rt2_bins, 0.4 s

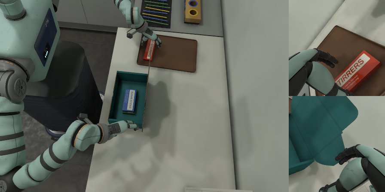R 441 -300 182, 19 9 -98, 89 41 21, 65, tips 13 0 105, 18 78 105, 3 78 105. L 503 217 43, 0 0 -100, -99 11 0, 71, tips 12 2 104, 18 -81 105, 3 -81 105. Base. Camera 511 -502 941, -1 42 -91, 100 9 3

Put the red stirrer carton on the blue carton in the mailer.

0 128 128 128 128 128 128 49 128 128 128 128 128 128 128 128 128 127 129 110 128 128 128 31 128 128 128 128 128 128 128 128 128 128 128 128
